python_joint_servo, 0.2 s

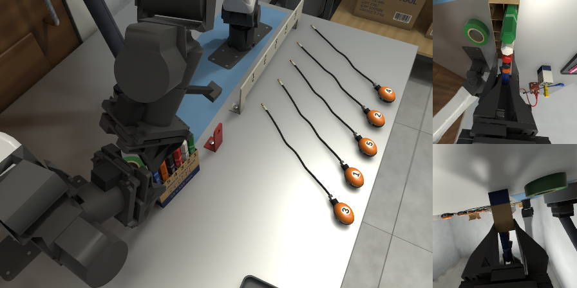R joints 3 -31 156 47 22 -80, 191 -153 63, 2 93 -38, -100 2 2, 34. L joints 68 22 79 48 71 -28, 200 -144 131, -12 -57 -81, 98 -20 -1, 12. Camera 451 -304 571, -36 45 -82, 80 60 -2
right.servo_j([0.046, -0.549, 2.721, 0.816, 0.390, -1.388])
right.gripper.move(0.034)
left.servo_j([1.187, 0.392, 1.381, 0.829, 1.236, -0.486])
left.gripper.move(0.012)

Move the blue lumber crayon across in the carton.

right.gripper.move(0.033)
left.servo_j([1.187, 0.400, 1.252, 0.946, 1.236, -0.486])
left.gripper.move(0.009)
